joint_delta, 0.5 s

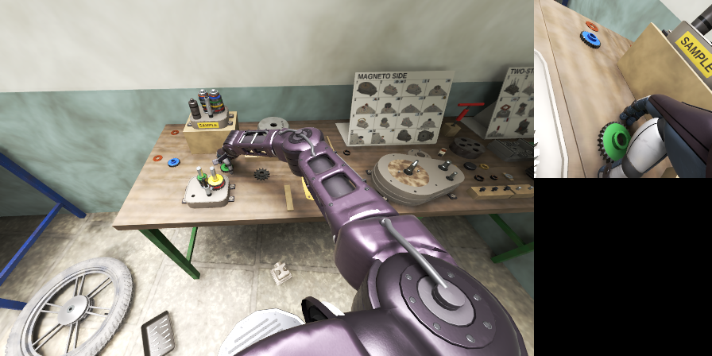R joints 79 24 -107 51 75 -33 33, 680 -154 12, 1 0 -100, 99 14 1, 65, tips 12 0 104, 20 78 105, 5 78 105, -8 34 55, -18 33 49. Torso joints 664. Base. Head -29 49. Camera 120 -39 562, 58 -31 -75, -48 -88 0

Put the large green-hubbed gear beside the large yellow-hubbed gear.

R499499501497502500497482t500510500i500489500m500492500r500500500l501500500 B500500500
